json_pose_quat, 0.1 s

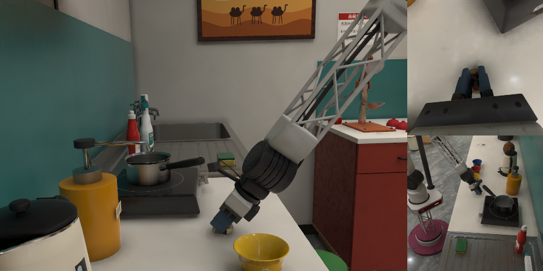R 556 363 23, 56 25 -79, 41 -91 0, 16. Camera 43 965 392, 67 -72 -19, -73 -68 -3
{"arm": {"position": [0.556, 0.363, 0.023], "rotation": [0.068, -0.925, -0.196, -0.319], "gripper": 0.016}}

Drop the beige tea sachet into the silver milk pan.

{"arm": {"gripper": 0.014}}
